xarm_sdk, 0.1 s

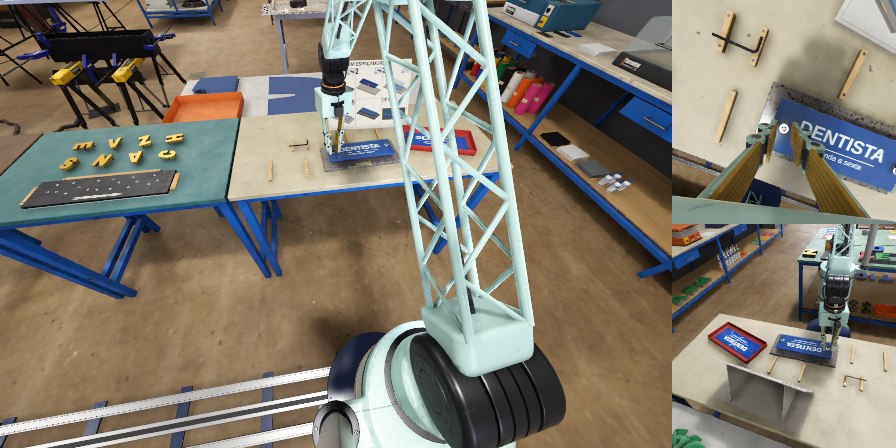R 899 83 952, 0 0 -100, 26 -97 0, 27. Base. Camera 52 199 1565, 57 -9 -81, -15 -99 0
arm.set_servo_cartesian([898.8, 82.6, 952.2, -179.9, -0.3, 14.9])
arm.set_gripper_position(130)
base.move(0.0, 0.0, 0.0)

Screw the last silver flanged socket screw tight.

arm.set_servo_cartesian([899.6, 81.5, 963.2, -179.9, -0.3, 15.4])
